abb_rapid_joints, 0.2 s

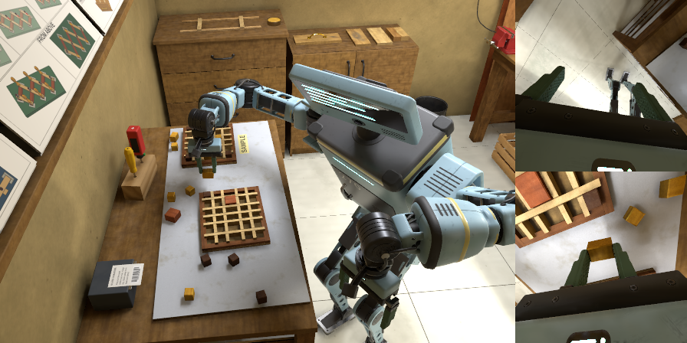R joints 114 80 -75 112 -88 100 -23, 431 -439 104, 1 -1 -100, 82 -57 1, 38. L joints 1 133 39 99 127 -87 33, 477 337 252, 0 0 -100, 0 -100 0, 110. Torso joints 379. Base. Camera 956 653 1057, -44 -64 -63, -81 58 -3
T_ROB_R: MoveAbsJ [114.3,79.6,-75.4,111.8,-87.6,99.5,-23.2], vmax, fine, tool0;
T_ROB_R: g_MoveTo 37.9;
T_ROB_L: MoveAbsJ [0.5,133.1,39.0,98.9,126.8,-86.6,32.6], vmax, fine, tool0;
T_ROB_L: g_MoveTo 110.0;
Set_torso [378.7];
Set_base [0.0,0.0,0.0];

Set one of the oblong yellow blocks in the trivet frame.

T_ROB_R: MoveAbsJ [117.9,77.4,-78.9,118.6,-85.5,99.0,-17.5], vmax, fine, tool0;
T_ROB_R: g_MoveTo 28.1;
T_ROB_L: MoveAbsJ [0.5,133.1,39.0,98.9,126.8,-86.5,32.6], vmax, fine, tool0;
Set_base [-0.1,0.0,0.0];
